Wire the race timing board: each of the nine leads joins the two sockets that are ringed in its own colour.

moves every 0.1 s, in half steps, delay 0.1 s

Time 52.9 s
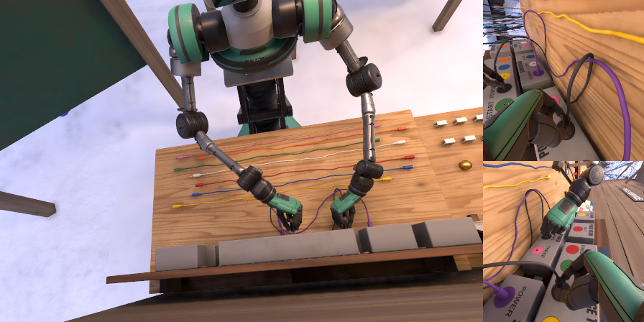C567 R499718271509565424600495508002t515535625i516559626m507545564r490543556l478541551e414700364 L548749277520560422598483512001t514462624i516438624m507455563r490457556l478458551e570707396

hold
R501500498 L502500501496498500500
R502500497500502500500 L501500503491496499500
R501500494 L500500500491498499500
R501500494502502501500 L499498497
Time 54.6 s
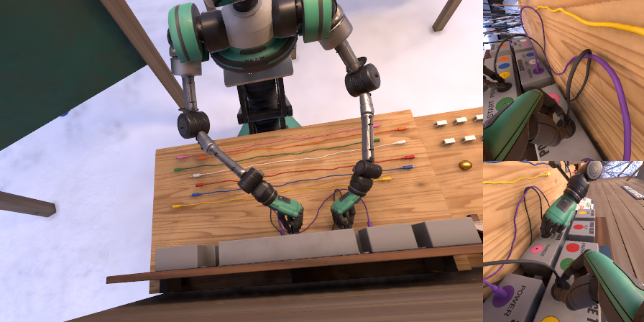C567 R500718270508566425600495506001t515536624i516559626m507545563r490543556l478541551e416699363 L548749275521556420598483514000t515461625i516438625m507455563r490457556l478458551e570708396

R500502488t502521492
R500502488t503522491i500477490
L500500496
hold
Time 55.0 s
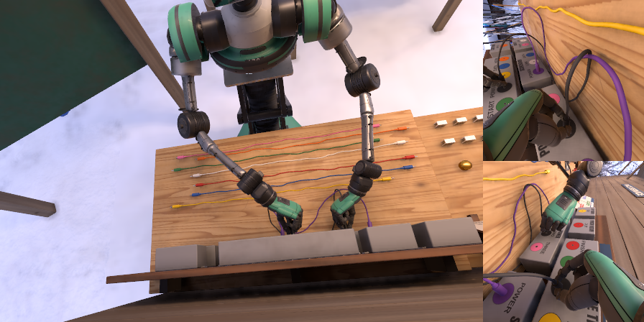C567 R499718269507566425600495505000t515536624i523557626m507545563r490543556l478541551e416699362 L548749275521556420598483514000t514461624i515438625m507455562r490457556l478458551e570708396

Rt505523491i502478490
hold
hold
R499500497t502513496i501488496
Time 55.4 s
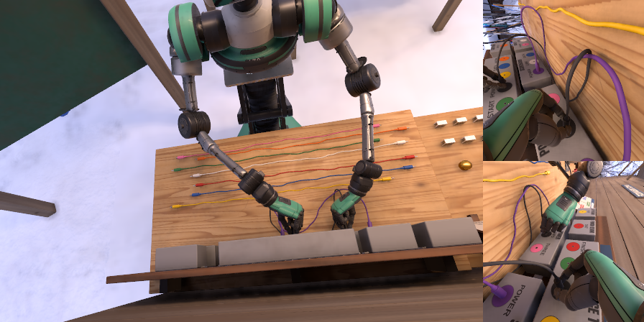C567 R500718269507566425600495506001t516535624i518558626m507545563r490543556l478541551e417699362 L548749275521556420598483514000t514461624i515438625m507455562r490457556l478458551e570708396

R500502504t499501500i499499500
R499504513489500498500t499499500i499501500
R498506522478500498500t500499500i499501500
R498508531469498498500t501498499i500501499
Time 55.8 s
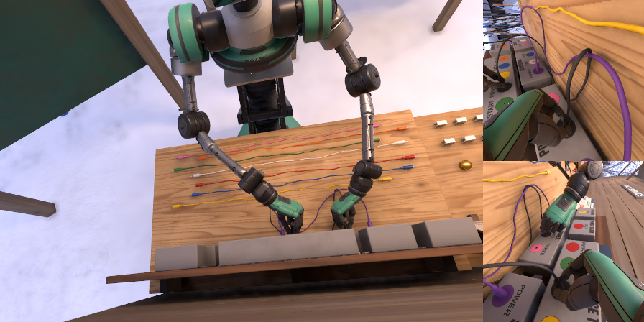C567 R500718270508564423600495506004t515534625i517560626m507545563r490543556l478541551e415700363 L548749275521556420598483514000t514461624i515438625m507455562r490457556l478458551e570708396

R498506534464498497500t501498499i500502499
R498506531467498497500t500495499i499505499m500500502r500499502l500499501
R499504525472498497500t500496500m500499507r500498506l501498505
R497502512482500499500m500499509r500499505l501499504
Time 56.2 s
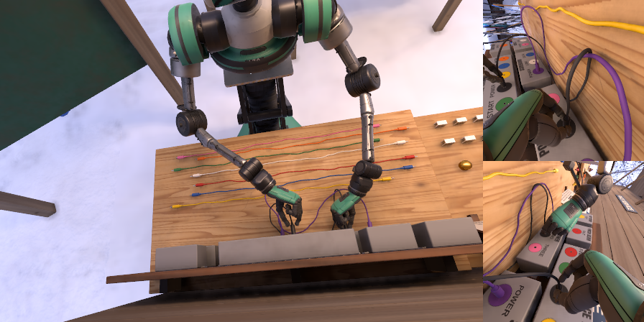C567 R499719276509544411600495508008t516531624i517562625m507545563r490543556l478541551e410709371 L548749275521556420598483514000t514461624i515438625m507455562r490457556l478458551e570708396

R500500504i499501500r500499503l501499506
Rt499500500m500500505r500500502
Rr500500502l500499504
Rt500502500i500499500m499500502r500499505
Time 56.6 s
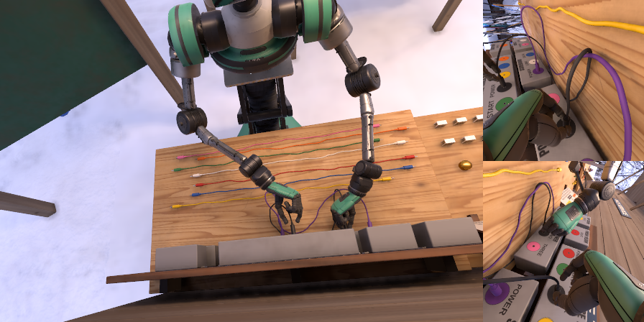C567 R499719277509537408600495508012t516528624i515565625m507544571r490541561l479539556e409711374 L548749275521556420598483514000t514461624i515438625m507455562r490457556l478458551e570708396

R498504499t500504500i500496500
R498506496
Rt500504500i500496500m500500501 Li503516494
Rt500503500i500496500
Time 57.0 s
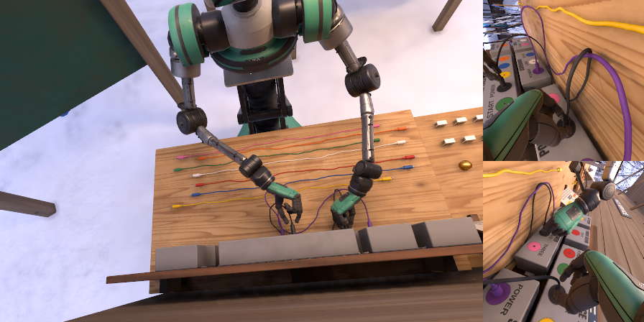C567 R499719277509537408600495508008t515530624i515563625m506543574r490540566l478539559e409711374 L548749275521556420598483514000t514461624i515438625m507455562r490457556l478458551e570708396

R498500499t500503500i501496500
Rt500503500i501496500
Rt500503500i501496500
Rt500503500i500496500
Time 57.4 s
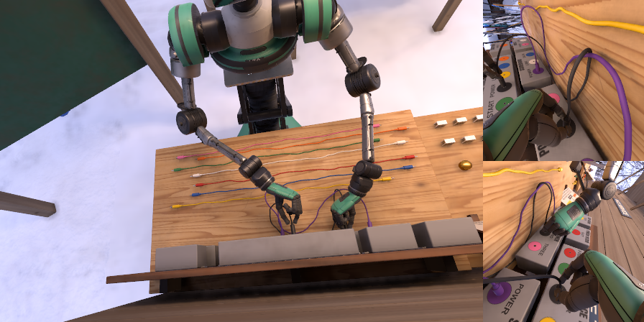C567 R499720277509537408600495508001t515535624i516558625m506543574r490540566l478539559e408711374 L548749275521556420598483514000t514462624i516439624m507455562r490457556l478458551e570708396

Rt500503500i500496500
Rt500504500i499500500
Rt500503499i501496499r500500499
Rt500508498i501491497m500500498r500501498l501501499
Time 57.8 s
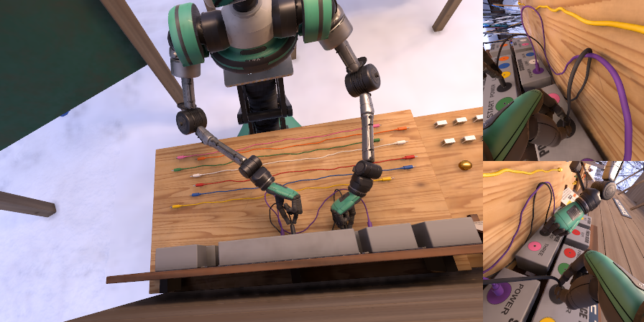C567 R499720277509537408600495508000t515537624i516556626m506543574r490540566l478539559e408711374 L548749275521556420598483514000t514462624i516439624m507455562r490457556l478458551e570708396

Rt501512496i503486495m500500497r500500497l501501497
Rt501513496i502486495m500500497r500500497
Rm500500497r500500497l501500497 L500498496502498501500t503474489i504524490m500500501
Rm500500497r500500497 L500498493504496500500t504465481i506533482
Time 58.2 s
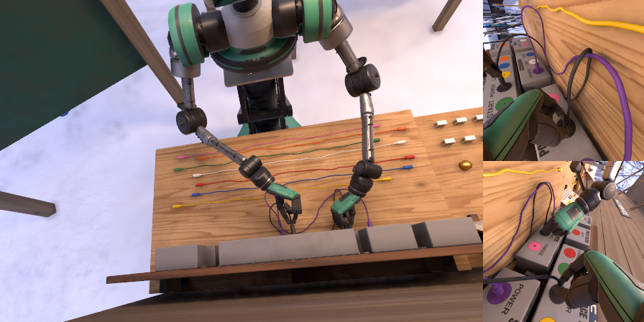C567 R499720277509537408600495508000t516538624i517555626m506543572r490540564l479540557e408711374 L548749275521556420598483514000t514462624i516439624m507455562r490457556l478458551e570708396

Rm500500497r500500497l500500498 L501498487504496500500t505464481
Ri503486495m500500497r500500497l500500498 L505498480i507534482
L504498477
Rm500500497r500501497l500501498 L504496477t504464481
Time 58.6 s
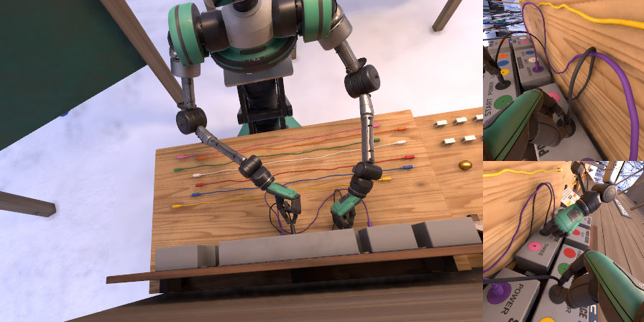C567 R499719277509537408600495508000t515538624i516554626m506544568r490540560l479540554e408711374 L548749274522558422597483515000t515461624i516439624m507455563r490457556l478458551e569707394

L507498476t505463479i506532483m500500499
Rm500500497l500501498 L507498476
Rt500514495r499501499 L506498482
hold
